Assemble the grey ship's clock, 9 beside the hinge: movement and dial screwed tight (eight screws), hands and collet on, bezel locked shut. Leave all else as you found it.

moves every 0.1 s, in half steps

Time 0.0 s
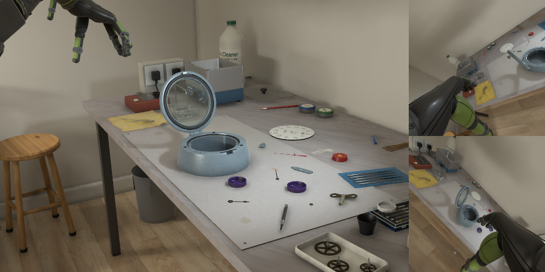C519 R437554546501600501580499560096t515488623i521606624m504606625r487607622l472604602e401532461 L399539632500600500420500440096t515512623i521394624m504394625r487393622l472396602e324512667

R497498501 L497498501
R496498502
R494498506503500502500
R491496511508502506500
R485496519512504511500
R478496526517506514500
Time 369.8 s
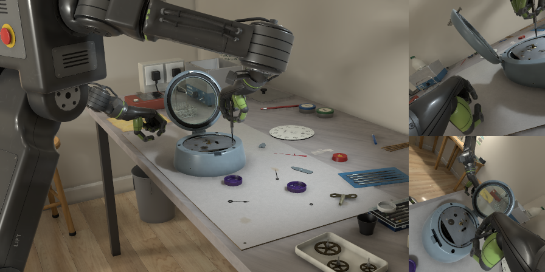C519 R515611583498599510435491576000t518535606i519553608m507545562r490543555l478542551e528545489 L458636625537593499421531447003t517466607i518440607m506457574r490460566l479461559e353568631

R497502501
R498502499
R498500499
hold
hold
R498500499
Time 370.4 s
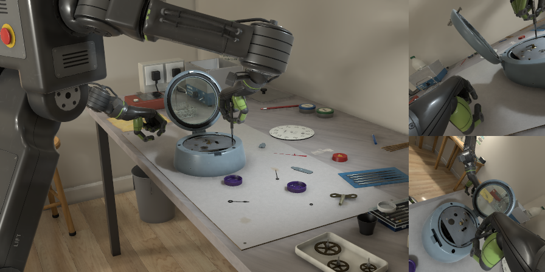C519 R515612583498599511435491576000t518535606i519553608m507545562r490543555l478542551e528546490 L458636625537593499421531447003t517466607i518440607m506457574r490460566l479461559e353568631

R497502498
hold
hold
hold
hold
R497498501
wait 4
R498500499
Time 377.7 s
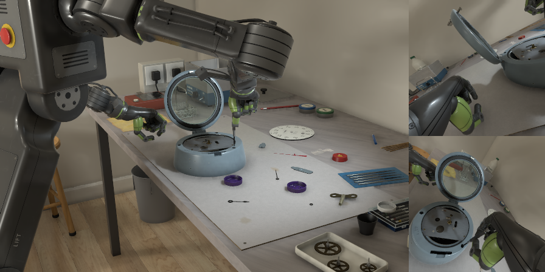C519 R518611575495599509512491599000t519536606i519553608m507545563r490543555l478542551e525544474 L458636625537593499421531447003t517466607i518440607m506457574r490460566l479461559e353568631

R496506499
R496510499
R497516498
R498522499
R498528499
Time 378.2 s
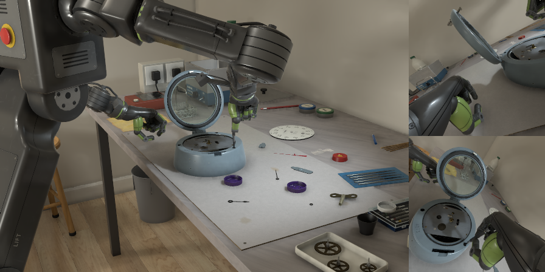C519 R518615575495599509512491599000t519536606i519553608m507545563r490543555l478542551e524546474 L458636625537593499421531447003t517466607i518440607m506457574r490460566l479461559e353568631

R498532499
R498532499500500500500t499505498e499512512
R496532499e501508513
R499530502e499512509
R498530499
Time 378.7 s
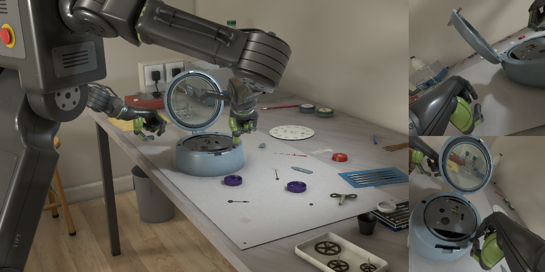C519 R518625575495599509512491599000t518536606i519552607m507545563r490543555l478542551e524549477 L458636625537593499421531447003t517466607i518440607m506457574r490460566l479461559e353568631

R497518498t501506498i501495498
Rt501505498i501495498
Rt501506497i501494497
Rt501507496i501493495
Rt501505497i501497497m500500502r500499502l500499501
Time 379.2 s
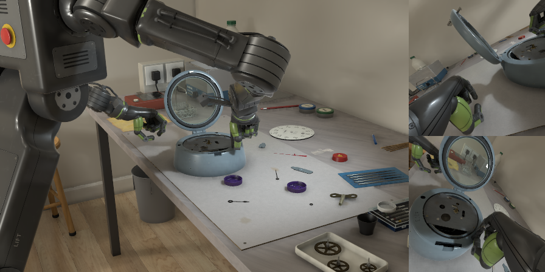C519 R518627575495599509512491599000t517539605i520550607m507545563r490543555l478542551e524551477 L458636624537593499421531447003t517466607i518440607m506457574r490460566l479461559e353568631

R493496500t500501500i499501500m500499506r500499504l500500503
Rt500493501i498508501m500498507r500497505l500499503
Rt500491501i498512501m500499507r500498506l501498506
Rt501490503m500500505r500500504
Rt500496500m500500502r500500504l500500503
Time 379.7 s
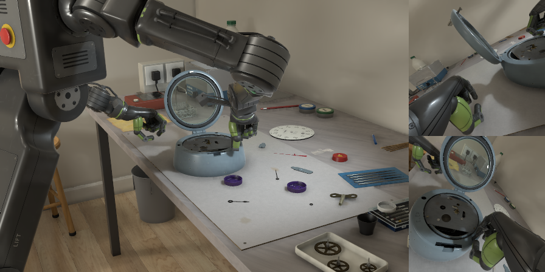C519 R518627575495599509512491599006t518531607i518561608m507543572r490540563l479540557e524551477 L458636625537593499421531447003t517466607i518440607m506457574r490460566l479461559e353568631

Rt500499500m500500502l500500502
Rt500501499r500500502
hold
hold
R494498498495500497500
R491498499490500493500
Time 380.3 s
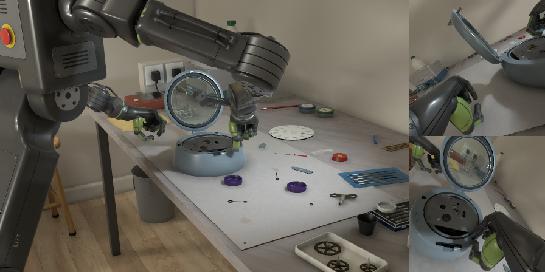C519 R517627575495600508512493599007t518531606i518563608m507543574r490541566l479540559e524551477 L458636625537593499421531447003t517466607i518440607m506457574r490460566l479461559e353568631

R489496502488500492500
R489496502488500492500
hold
hold
hold
Rt500505500i500495500
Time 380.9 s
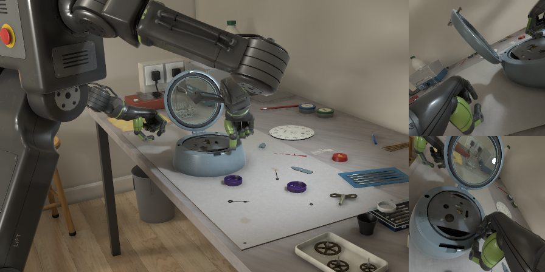C519 R516627575500600500512500599007t518531606i518563608m507543574r490541566l479540559e524552480 L458636625537593499421531447003t517466607i518440607m506457574r490460566l479461559e353568631

hold
Ri501495500
Ri501495500
Rt500501500i501495500
Rt500496500i500495500
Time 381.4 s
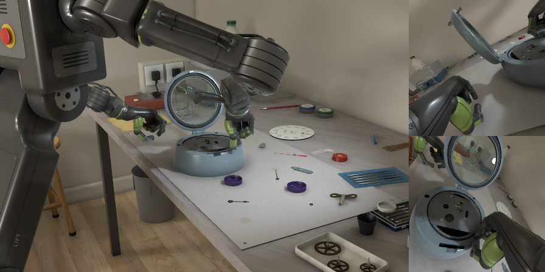C519 R516627575500600501512499599000t518536607i519556608m507543574r490541566l479540559e524552480 L458636625537593499421531447003t517466607i518440607m506457574r490460566l479461559e353568631

Rt500500499i500498499
Rt501505497i501497497m500500497r500500498l500500498
Rt501509496i501496496r500500497
Rm500500497l501500497
Rt500507497i501493497m500500497r500500497
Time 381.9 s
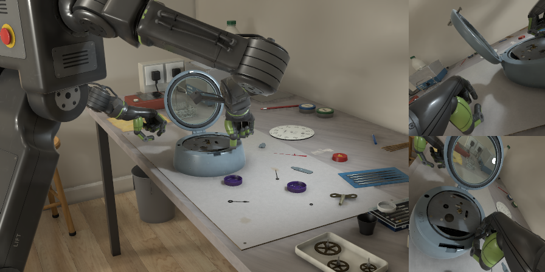C519 R516627575500600501512499599000t518536605i519555607m507543571r490541563l479540557e524552480 L458636625537593499421531447003t517466607i518440607m506457574r490460566l479461559e353568631

Rt500504499i501495498m500500497r500500497l501501498
Rt500502500i501497499m500500497l500500498
Rt500502499m500500497r500500497l500500498
Rm500500497l500500498
Rm500501498r499501498
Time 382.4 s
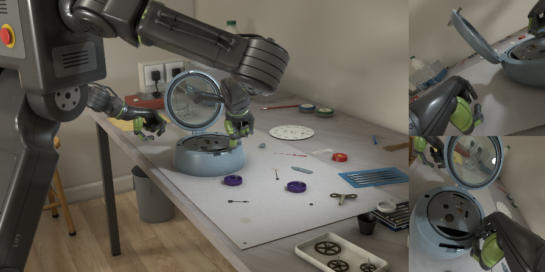C519 R516627575500600501512499599000t518536606i519554608m507543566r491540559l479540554e524552480 L458636625537593499421531447003t517466607i518440607m506457574r490460566l479461559e353568631

hold
hold
R498490499t500505498i500495498r500501499l500501499
R498482499i500495497m500501499
R498472499i501494497m500501498r500501499l500501499
R497466501t500506498r500501499l500501499
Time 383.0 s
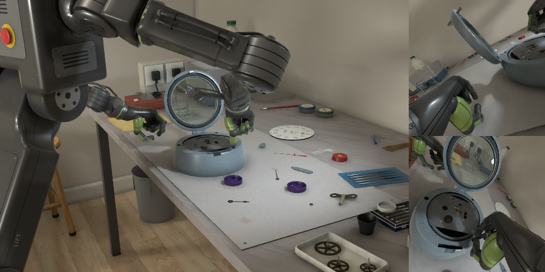C519 R516624575500600501512499599000t518536606i519554608m507545564r490542557l478541552e524551479 L458636625537593499421531447003t517466607i518440607m506457574r490460566l479461559e353568631

R498464499
R498462499r500501499
R498462499
R497462501
R497462501
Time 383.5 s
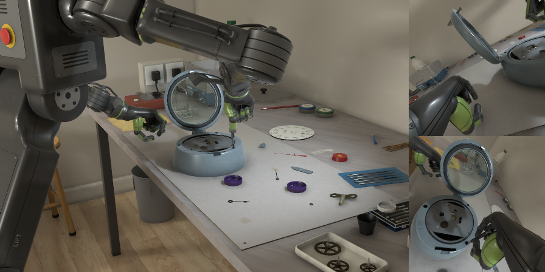C519 R516614575500600501512499599000t517537606i519554608m507545563r490543556l478542551e525547478 L458636625537593499421531447003t517466607i518440607m506457574r490460566l479461559e353568631

R498464499
R498478499
hold
hold
hold
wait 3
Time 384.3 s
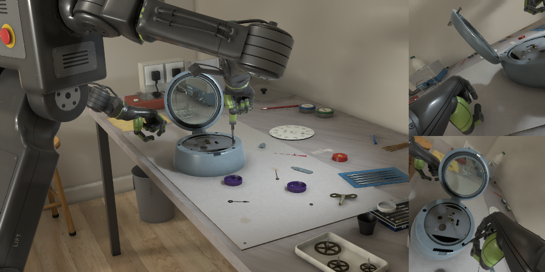C519 R516610575500600501512499599000t517537606i519554608m507545563r490543556l478542551e526545477 L458636625537593499421531447003t517466607i518440607m506457574r490460566l479461559e353568631

R492490526510504499500
R486484553517508499500
R485488569513510499500
R485494577506512499500
R484498578503512499500
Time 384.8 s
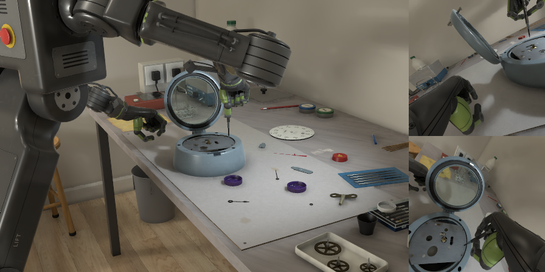C519 R514608589501600509519491598000t517537606i519554608m507545563r490543556l478542551e525551487 L458636625537593499421531447003t517466607i518440607m506457574r490460566l479461559e353568631

R484500571501510498500e496526574
R489504545
R494508520500502500500
R497506505500502500500
hold
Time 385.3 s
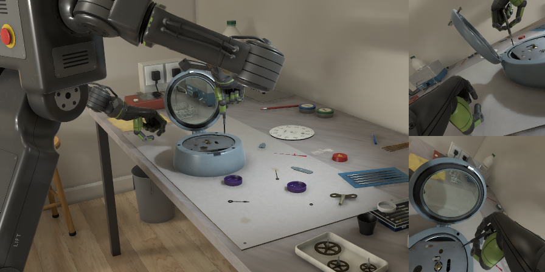C519 R511610600501600509524491597000t517537606i519554608m507545563r490543556l478542551e525556498 L458636625537593499421531447003t517466607i518440607m506457574r490460566l479461559e353568631

hold
hold
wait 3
R498502499t502505498i501494496
R497506498
hold
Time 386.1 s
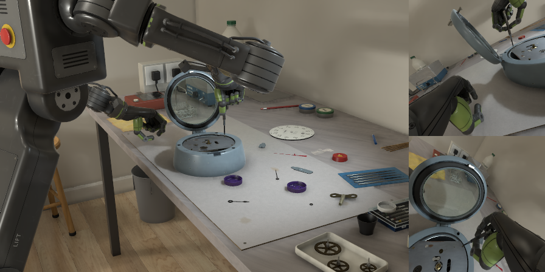C519 R511611600502600509524491597000t518536606i519554608m507545563r490543556l478542551e524556498 L458636625537593499421531447003t517466607i518440607m506457574r490460566l479461559e353568631

hold
hold
R499504497
R499508497500502500500
R499506497500508500500
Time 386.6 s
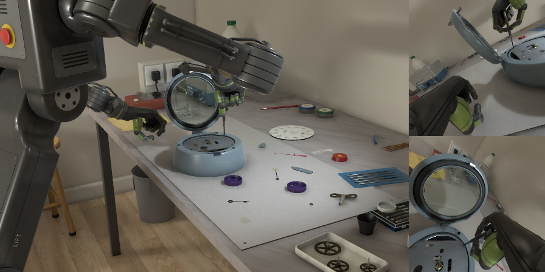C519 R511611600502600509524490597000t519536606i520554608m507545563r490543556l478542551e524557498 L458636625537593499421531447003t517466607i518440607m506457574r490460566l479461559e353568631

R499506497500520500500t500506497i501493496
R499506497500540500500t500508496i501492495
R499506497498562499500t500509496i501490495
R498504496498578499500t501510495i502489494
R498504496498588499500t501511495i502488493e464546565
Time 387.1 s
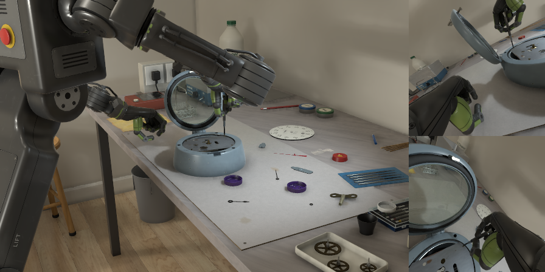C519 R512612600505600508563490577000t518536606i519554608m507545563r490543556l478542551e519565504 L458636625537593499421531447003t517466607i518440607m506457574r490460566l479461559e353568631

R498504496498592499500t501512494
R497504498498586499500
R497504498498554499500i503488492
R498504496498522499500
hold
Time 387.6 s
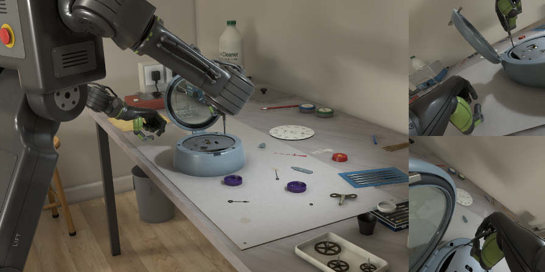C519 R511612600509600504595491530000t518536606i519554608m507545563r490543556l478542551e511573518 L458636625537593499421531447003t517466607i518440607m506457574r490460566l479461559e353568631

hold
R499498497498500499500
R498492499498492496500
R500492500499454497500t501510495i502489493m500500499e531476465
R502494501500416500500t501506498i502493496l500500499e552458426
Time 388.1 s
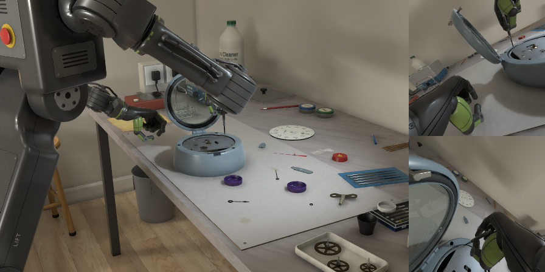C519 R511611600510599504590490543000t518536606i519554608m507545563r490543556l478542551e513571516 L458636625537593499421531447003t517466607i518440607m506457574r490460566l479461559e353568631

R502496497500398500500i501493496
R501496496502392501500t501507497i500492495
R497496498501402503500t501508496i501491495e536440442
R497494501502410501500t501510495i502490494e534430470
R499496502502420501500t501512493i501489492
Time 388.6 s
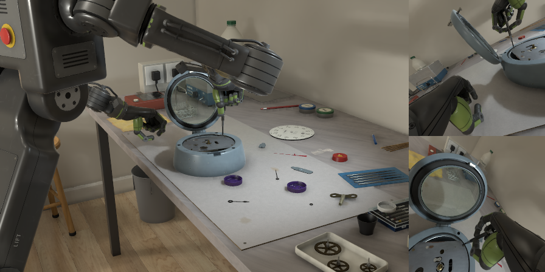C519 R511611600503600509520491598000t518536607i522553608m507545562r490543556l478542550e525556499 L458636624537593499421531447003t517466607i518440607m506457574r490460566l479461559e353568631

R502496501502432501500i499488491
R500494500502440501500i501488492
R500494500502442501500
R500496500502442501500
R497496501502438501500
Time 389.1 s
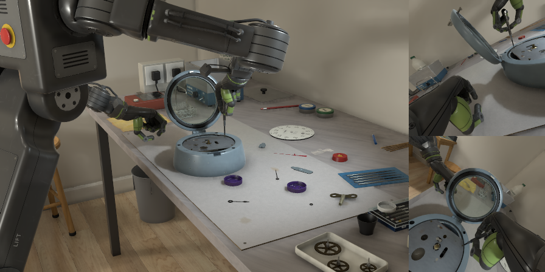C519 R511611600497600509463491592000t518536606i519554608m507545562r490543556l478542550e528547502 L458636625537593499421531447003t517466607i518440607m506457574r490460566l479461559e353568631

R497496501502436501500e494508542
R496498499500430500500
R494496501500412500500
R493496500500398500500
R494496501500392500500
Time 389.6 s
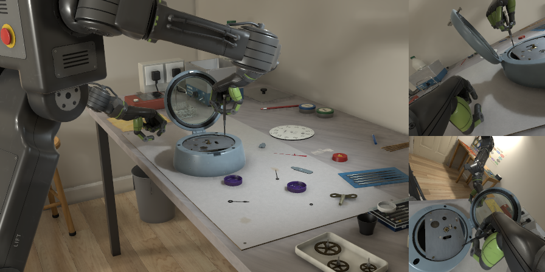C519 R510611601491600505410490542000t518536606i519554608m507545562r490543556l478542550e523551520 L458636625537593499421531447003t517466607i518440607m506457574r490460566l479461559e353568631

R496498499500392500500
R497498498500392500500
R497496498498408499500
R497492498499450497500
R499494494499484497500
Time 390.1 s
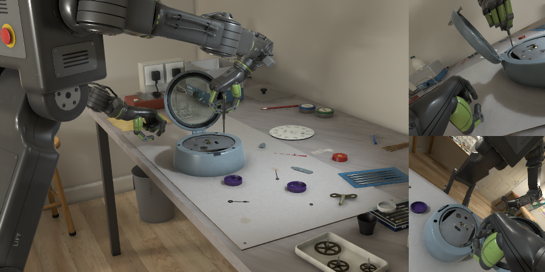C519 R509610601489599497408489463000t518536606i519554608m507545562r490543556l478542550e508547549 L458636625537593499421531447003t517466607i518440607m506457574r490460566l479461559e353568631

Rt502512494i503489493
Rt501508496i502493495
R499498497t501505497i501495496
hold
hold
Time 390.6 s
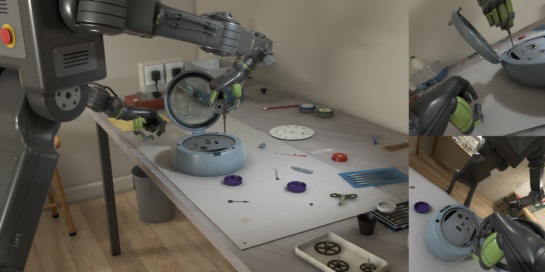C519 R510610601490599497408490462000t518536606i519554608m507545562r490543556l478542550e507547550 L458636625537593499421531447003t517466607i518440607m506457574r490460566l479461559e353568631

hold
hold
hold
R500496493
hold
hold
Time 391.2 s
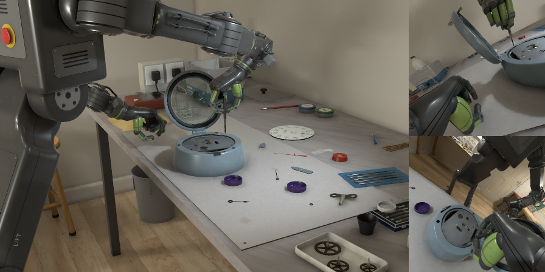C519 R510610600490599497408490462000t518536606i519554607m507545562r490543556l478542550e508547549 L458636625537593499421531447003t517466607i518440607m506457574r490460566l479461559e353568631

hold
R496502495
R497504493
R499502494
hold
R498498496
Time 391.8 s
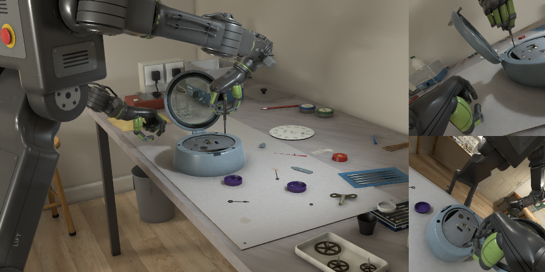C519 R510611600490599497408490462000t518536606i519554607m507545562r490543556l478542550e508548549 L458636625537593499421531447003t517466607i518440607m506457574r490460566l479461559e353568631

hold
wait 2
R499498497
R498500499500502500500
R497502498500508500500e502496501
R497502498500520500500
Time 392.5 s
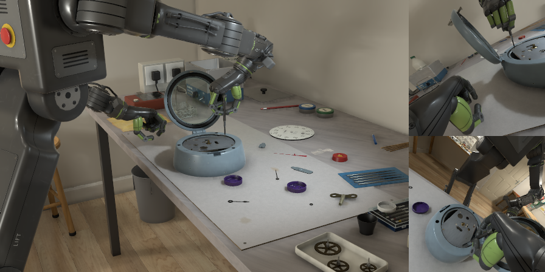C519 R510612600490599497406490466000t518536606i519554607m507545562r490543556l478542550e508547549 L458636625537593499421531447003t517466607i518440607m506457574r490460566l479461559e353568631

R501502498501542498500t500506498i501494497
R502502497500564500500t500507497i502493496
R503502495500582500500t500509496i502491495
R503502495500594500500t500510496i501490495e555514385
R503502495502596501500t501511495i500489494
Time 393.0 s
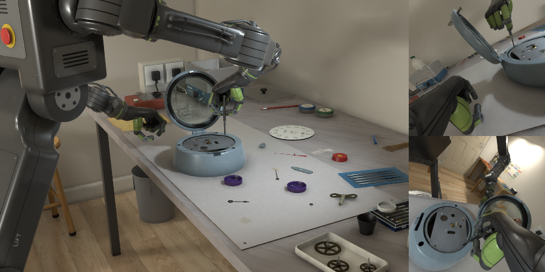C519 R511612600492600503406491533000t517537606i524553607m507545562r490543556l478542550e521550527 L458636625537593499421531447003t517466607i518440607m506457574r490460566l479461559e353568631

R502502497502596501500t502512494i498489493
R502502497502592501500e524492406
R502502497501588498500
R502502497501576498500e516470448
R499502497502562501500
